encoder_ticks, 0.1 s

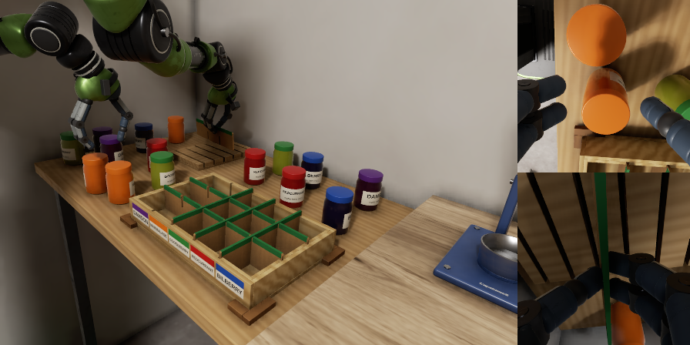R joints -31 32 54 -13 -44 -134, 648 137 95, 1 31 -95, -100 5 0, 0, tips 0 -7 144, 12 8 146, -12 8 146. L joints -51 -28 132 -31 -78 -129, 279 72 140, 0 0 -100, 100 1 0, 56, tips 0 37 145, 12 -36 146, -12 -36 147. Torso joints 785. Base. Camera -22 -689 380, 67 63 -38, 70 -71 5
1700,2415,2660,1901,1545,522,0,0,-7,144,12,8,146,-12,8,146,1472,1727,3550,1694,1160,576,56,0,37,145,12,-36,146,-12,-36,147,785,0,0,2048

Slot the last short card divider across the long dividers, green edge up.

1697,2282,2904,1835,1399,632,0,0,17,129,12,-12,136,-12,-14,135,1472,1727,3550,1693,1160,576,57,0,37,145,12,-37,146,-12,-37,147,785,0,0,2048
